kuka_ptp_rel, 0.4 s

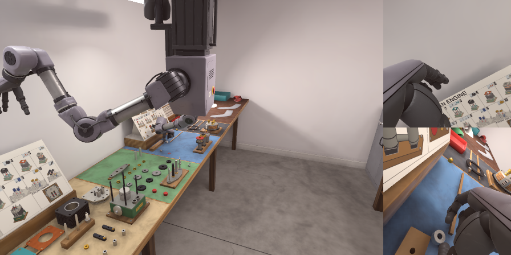R joints 6 25 58 -13 -71 104, 363 -601 840, 1 0 -100, -23 -97 0, 18, tips 16 23 108, 23 69 109, 5 44 73, -11 40 65, -27 37 59. L joints 56 27 95 27 -114 3, 593 425 1370, 0 0 -100, -100 0 0, 96, tips 15 12 123, 26 -105 124, 5 -106 125, -16 -106 122, -40 -102 103. Torso joints 789. Base. Camera -260 1089 1618, 22 -91 -35, -97 -24 0

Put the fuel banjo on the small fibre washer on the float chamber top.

R: PTP_REL {A1 5.65, A2 -1.50, A3 -9.76, A4 -1.18, A5 -0.01, A6 5.92}
R: GRIP(17.9)
R: SET_thumb({thumb_x 0.0, thumb_y 0.1, thumb_z 1.0})
R: SET_index({index_x -0.2, index_y 1.1, index_z 1.2})
R: SET_ring({ring_x 0.0, ring_y -0.1, ring_z 0.9})
R: SET_little({little_x 0.0, little_y 0.0, little_z 1.2})
